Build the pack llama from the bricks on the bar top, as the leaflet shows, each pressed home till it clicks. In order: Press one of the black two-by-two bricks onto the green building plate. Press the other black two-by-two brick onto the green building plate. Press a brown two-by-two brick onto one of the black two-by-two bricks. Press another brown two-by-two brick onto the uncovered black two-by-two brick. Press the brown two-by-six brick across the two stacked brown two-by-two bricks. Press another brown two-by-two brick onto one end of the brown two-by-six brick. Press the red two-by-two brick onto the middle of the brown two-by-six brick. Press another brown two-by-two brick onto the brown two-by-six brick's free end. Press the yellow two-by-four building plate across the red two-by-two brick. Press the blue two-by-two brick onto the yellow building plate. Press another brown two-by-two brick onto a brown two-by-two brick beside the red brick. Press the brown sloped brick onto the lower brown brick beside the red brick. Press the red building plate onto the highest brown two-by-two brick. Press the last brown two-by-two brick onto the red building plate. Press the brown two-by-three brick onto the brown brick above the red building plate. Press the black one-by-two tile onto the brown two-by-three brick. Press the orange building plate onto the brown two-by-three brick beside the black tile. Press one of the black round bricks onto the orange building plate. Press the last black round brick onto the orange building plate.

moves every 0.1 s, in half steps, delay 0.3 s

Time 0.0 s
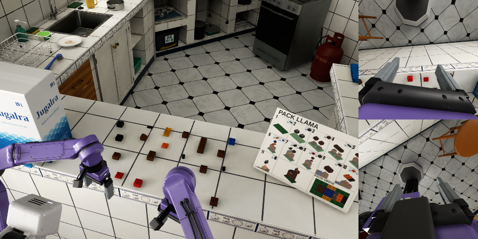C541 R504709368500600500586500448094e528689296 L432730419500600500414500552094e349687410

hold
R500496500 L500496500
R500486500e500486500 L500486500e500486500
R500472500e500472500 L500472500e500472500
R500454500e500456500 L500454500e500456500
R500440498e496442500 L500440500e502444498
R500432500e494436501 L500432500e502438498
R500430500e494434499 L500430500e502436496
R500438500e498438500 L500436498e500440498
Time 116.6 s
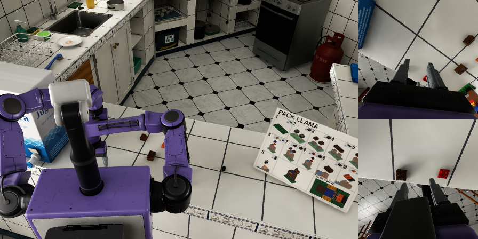C541 R416757471500600500600500504058e499689466 L414739504500600500599500514045e363656444

L508500501 B500500431
B500500430
B500500435
B500500446
B500500463
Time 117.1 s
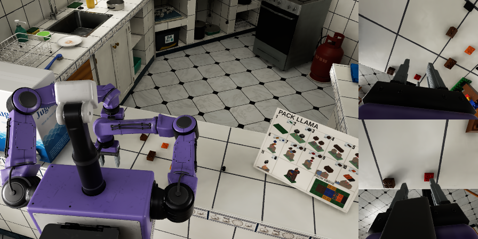C541 R429757474500600500600500491058e513689456 L431739507500600500600500501045e375656456

B500500482
R496500500 L496500500
R494500501500500498500 L494500501
hold
hold
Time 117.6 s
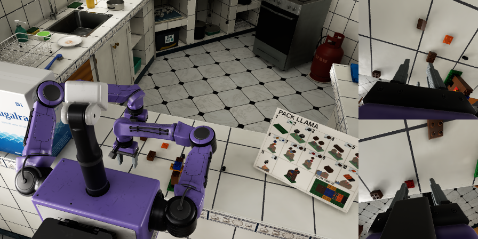C541 R449757474499600500596501472058e526689443 L458739506500600500598500482045e389657465

hold
R502500500
hold
hold
L501506508500514500513
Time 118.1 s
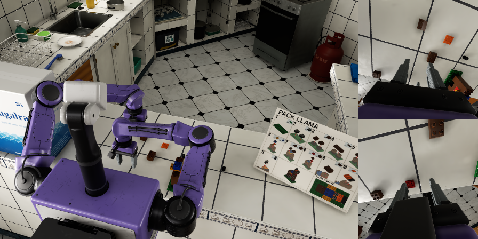C541 R448757474500600500596500472058e525689444 L457739506500600500598500482045e389656465

L502512516500530500500
L505520524500544500500
L505522528500552500500
L505524528500554500500
R502500502 L503522528500554500500
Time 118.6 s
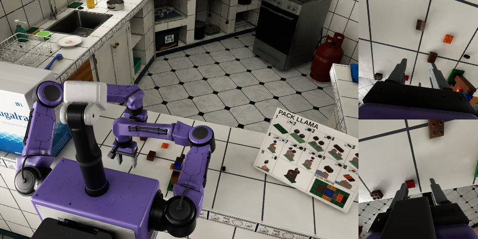C541 R448757474500600500596500472058e525689444 L457740507500600500597500474058e389657466

R521500506 L503524528500554500500
R546500513 L503522528500552500500
R583500522e564506478 L503524528500554500500
R615500533e585510468 L505524528500554500500
R637500538e596514458 L505524528500554500500
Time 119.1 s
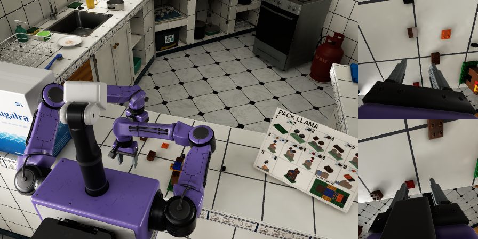C541 R449757475500600500596500472058e525689444 L457745512500600500582500443058e391662469

R648500541e597516452 L505524528500552500500
R650500543e591516449 L505524528502554500500
R652498542e584512446 L503522528502554500500
R652500542e574514447 L503522528502554498500
R652500542e566514448 L503524528500554500500
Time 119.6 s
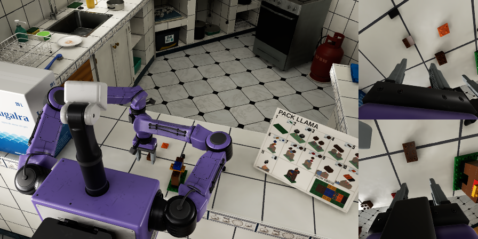C541 R471757481500600500596500472058e540691438 L458749518500600499557500418058e393667472

R652500542e559518451 L503522528500552500500
R652500544e551518454 L503524528500554500500
R654500544 L503524528500554500500
R652500542 L503524528500554500500
R652500542e528514468 L503522528500554500500
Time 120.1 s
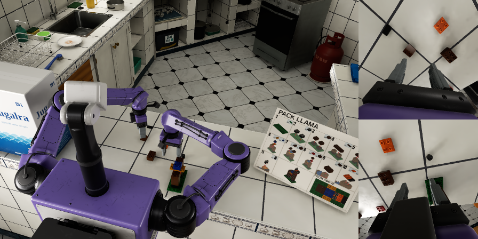C541 R496757489500600500596500473058e554694428 L459753522500600500529500404058e395673474

R646500541 L503522528500552500500
R625500536 L503522528500552500500
R598500527 L505522526500548500500
R560500517 L502516518500536500500
hold
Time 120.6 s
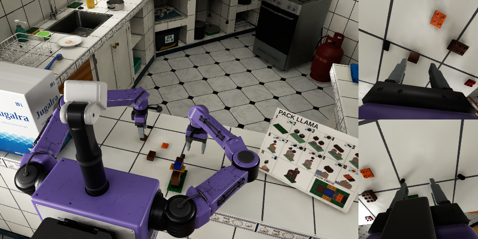C541 R525757497500600500596500472058e561696421 L460757528500600500494500400058e399678475

R512498503
hold
L500500500
R500500500
L500504500500500500488
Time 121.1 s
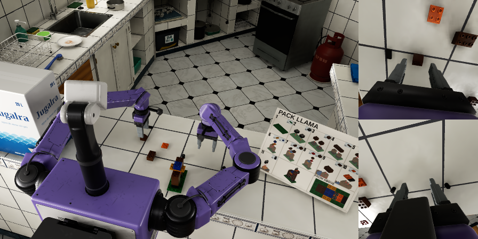C541 R538757500500600500596500472058e562697420 L460760531500600499472499404058e401682476

L502520502
L502538502500498500500
L502552502
L500554500
L500540500
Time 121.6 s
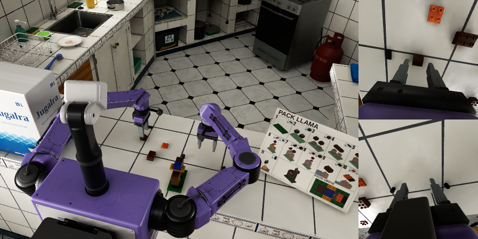C541 R538757500500600500596500472058e562697420 L460762531500600500472499404046e401683476

hold
L500510500
L500502500502500500460
L500502500500500500460
L500500500500500500462
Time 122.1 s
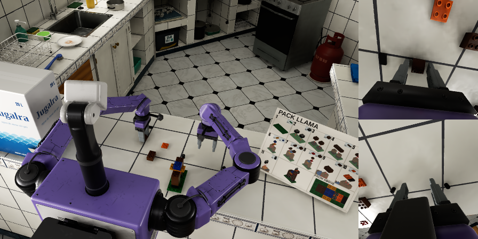C541 R538757500500600500596500472058e562697420 L460769531500600499473499404046e403688477

hold
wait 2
L500478500
L500456498
L506432485500502500500
L517422470500508500500
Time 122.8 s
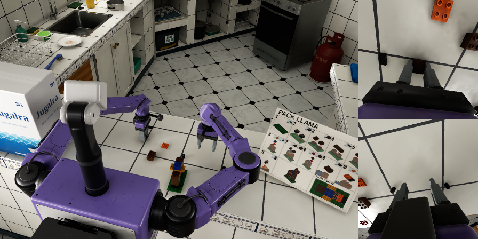C541 R538757500500600500596500472058e562697420 L460770531500600500473500404030e403688477

L528428448500522500500
L536440431500536500500
L543454420500546500500e498448482
L544462416500550500500
L546464414498552500500
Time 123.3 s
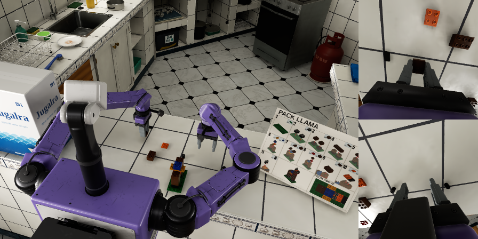C541 R538757500500600500596500472058e562697420 L462759528500600500470500405030e401681476

L546466412498552500500
L548468412498552500500
L548468412500552500500
L548468414500554500500
L546468414500554500500
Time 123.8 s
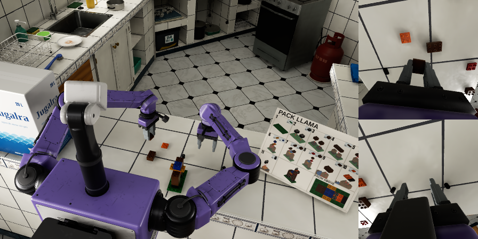C541 R538757500500600500596500472058e562697420 L471751513500600500442500419030e401672473

L546468412500554500500
L546468412498552500500
L546468412498552500500
L548470412498552500500
L548474412500552500500
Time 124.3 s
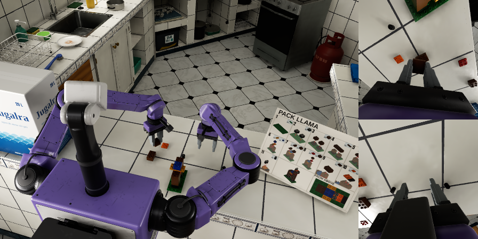C541 R538757500500600500596500472058e562697420 L479745497500600500417500444030e404667469

L548476412500552500500
L550480412500554500500
L548484412500552500500
L541490423500546500500e536492478
L535494435500538500500e530492480
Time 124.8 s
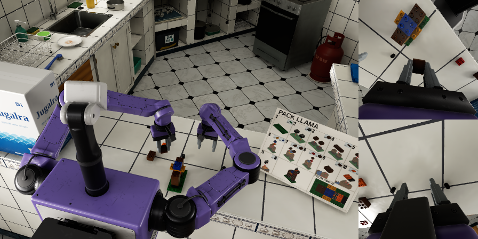C541 R538757500500600500596500472058e562697420 L488740480500600500403500475030e409663466

L533498440500536500500
L533502438498536500500
L533510438498536500500
L530516444498534500500
L521514459500526498500
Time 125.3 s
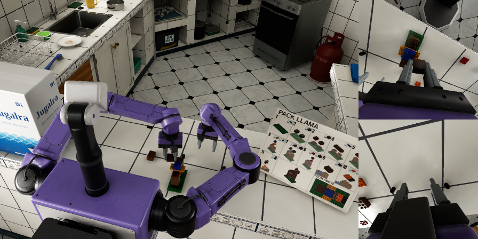C541 R538757500500600500596500472058e562697420 L496738466500600501400499504030e415662462

hold
L505504489
hold
hold
hold
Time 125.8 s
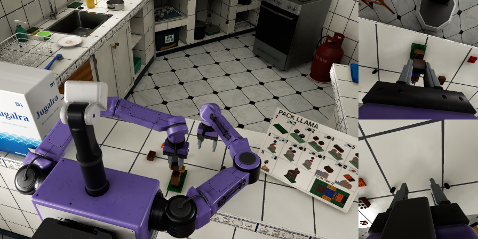C541 R538757500500600500596500472058e562697420 L501740456500600500403500524030e420663460

L498508500
L498516500500498500500
L496530500
L498538500
L498538502
L500532502
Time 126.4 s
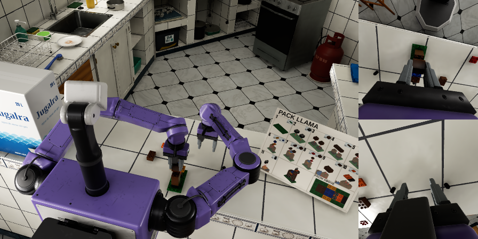C541 R538757500500600500596500472058e562697420 L502741456500600500403500525030e420664460

L500524502
L500520500
L500520500
L500522500
L500522500
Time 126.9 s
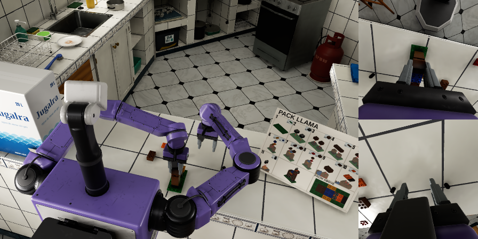C541 R538757500500600500596500472058e562697420 L501747456500600500403500524030e421667461

L500520500
L500508500
L500500500
L500498500
hold
